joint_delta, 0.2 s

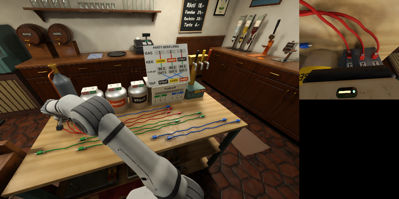R joints -48 47 67 -29 48 62, 623 504 858, 50 2 -86, -4 100 0, 15. Torso joints 350. Base. Camera 8 129 1396, 78 -20 -60, -24 -97 0

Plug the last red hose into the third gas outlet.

R503507488503503494485 B500500500
